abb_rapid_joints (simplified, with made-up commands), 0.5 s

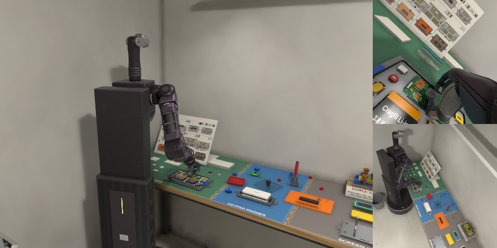R joints -52 19 6 124 -9 -38 41, 196 -273 8, 4 -1 -100, 94 -33 4, 10, tips 14 23 91, 15 53 92, 5 37 53, -9 36 47, -18 35 43. Torso joints 789. Base. Camera -1351 -612 754, 94 23 -27, 24 -97 1
MoveAbsJ [-52.3,18.7,6.1,123.6,-8.9,-38.0,40.8], v10, fine, tool0;
g_MoveTo 9.7;
Set_thumb [14.0,22.9,90.5];
Set_index [14.8,53.2,92.1];
Set_middle [5.4,37.4,53.2];
Set_ring [-8.6,35.9,47.0];
Set_little [-18.3,34.9,42.9];
Set_torso [788.6];
Set_base [0.0,0.0,0.0];

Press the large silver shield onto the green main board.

MoveAbsJ [-52.8,18.4,6.2,123.9,-9.1,-37.8,40.8], v10, fine, tool0;
g_MoveTo 12.1;
Set_thumb [14.0,21.9,90.5];
Set_index [15.2,56.4,92.4];
Set_middle [5.5,36.3,61.2];
Set_ring [-8.6,34.9,51.3];
Set_little [-17.5,33.6,48.5];
